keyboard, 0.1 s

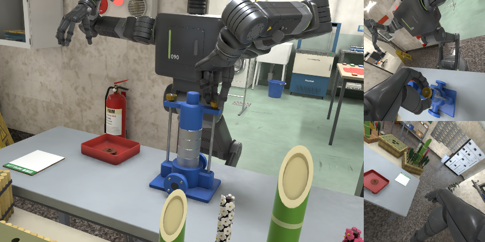R -377 132 1249, 0 100 0, -50 0 -87, 96, tips 15 -12 123, 21 106 124, 4 106 125, -13 107 122, -28 104 102. L 100 200 783, 0 100 0, 38 0 -92, 29, tips 14 -24 124, 24 -68 125, 6 -69 125, -10 -43 56, -22 -42 51. Base. Camera 455, 2 31 95, 100 -7 0

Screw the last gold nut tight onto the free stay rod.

L> d1 q12 index -1 -1 0 little 1 1 0
